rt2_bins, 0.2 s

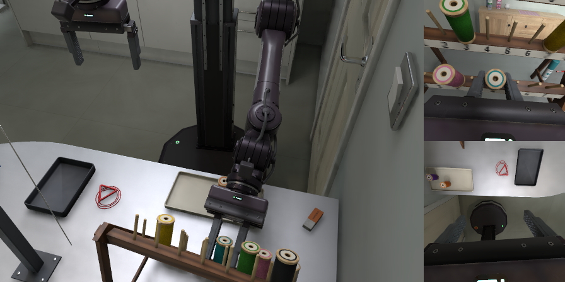R 529 -125 1131, 0 0 -100, 0 -100 0, 110. L 811 141 921, 92 -19 -34, -20 -98 1, 35. Camera 1108 177 1530, -69 -11 -72, -15 99 -1

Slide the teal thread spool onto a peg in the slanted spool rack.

0 128 128 128 128 128 128 0 115 131 137 128 128 128 174
